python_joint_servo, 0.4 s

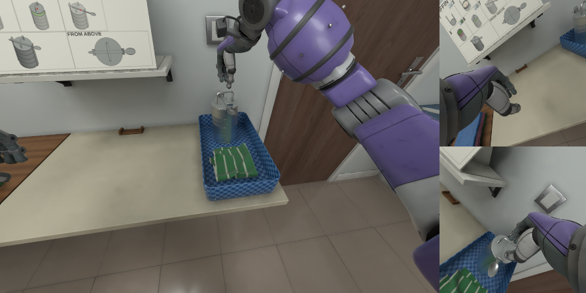R joints 114 41 -50 94 53 -90 33, 639 -203 1083, 15 -4 -99, 99 8 15, 26, tips 15 26 125, 21 68 125, 5 67 125, -13 68 121. L joints 77 67 -14 132 67 -93 40, 468 273 1041, 14 -1 -99, -99 9 -14, 24, tips 15 -27 125, 21 -66 125, 4 -66 125, -12 -67 121. Torso joints 354. Base. Head -19 42. Camera 187 -27 1240, 70 -24 -67, -32 -95 0
right.servo_j([1.983, 0.715, -0.879, 1.636, 0.930, -1.571, 0.584])
right.gripper.move(0.026)
right.move_thumb(0.015, 0.026, 0.125)
right.move_index(0.021, 0.068, 0.125)
right.move_middle(0.005, 0.067, 0.125)
right.move_ring(-0.013, 0.068, 0.121)
left.servo_j([1.340, 1.177, -0.238, 2.297, 1.171, -1.621, 0.695])
left.gripper.move(0.024)
left.move_thumb(0.015, -0.027, 0.125)
left.move_index(0.021, -0.066, 0.125)
left.move_middle(0.004, -0.066, 0.125)
left.move_ring(-0.012, -0.067, 0.121)
torso.move(0.354)
base.move(0.000, 0.000, 0.000)
head.move(-0.330, 0.734)

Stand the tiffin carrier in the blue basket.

right.servo_j([1.963, 0.786, -0.828, 1.881, 0.988, -1.705, 0.717])
right.move_thumb(0.015, 0.027, 0.125)
left.servo_j([1.342, 1.176, -0.240, 2.297, 1.170, -1.622, 0.696])
